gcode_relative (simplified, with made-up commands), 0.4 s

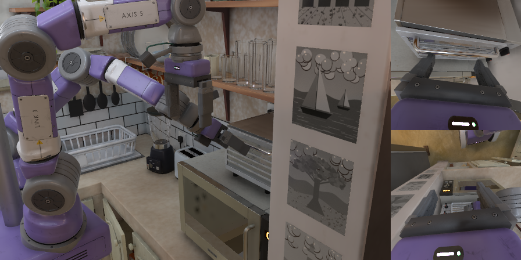R 273 -375 309, 0 0 -100, 0 100 0, 94. L 493 -308 154, 70 -32 -64, -29 -94 16, 94. Camera -209 -945 544, 62 71 -34, 74 -67 -3

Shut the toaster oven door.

T2 G91 G1 X5.2 Y-0.4 Z1.1 A0.1 B0.1 C0.1 S93.9
